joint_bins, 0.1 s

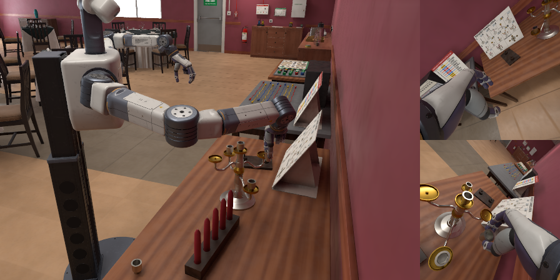R joints 78 46 -73 59 111 -75 -64, 652 -304 263, 0 0 -100, 30 95 0, 22, tips 15 27 124, 24 65 125, 6 64 125, -11 43 56, -22 41 51. L joints 39 104 -33 120 106 -54 -4, 429 399 373, 0 0 -100, -91 42 0, 55, tips 15 -12 125, 24 -82 125, 6 -82 126, -10 -40 66, -21 -39 59. Torso joints 720. Base. Camera 223 -1291 769, 19 90 -40, 98 -20 2

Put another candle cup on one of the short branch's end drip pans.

133 116 125 119 129 121 124 20 128 128 128 128 128 128 128 128 128 128 128 128 128 128 128 128 128 129 128 128 127 128 147 128 128 128 128 128 128 128 128 128 128 128 128 128 128 128 127 128 128 128
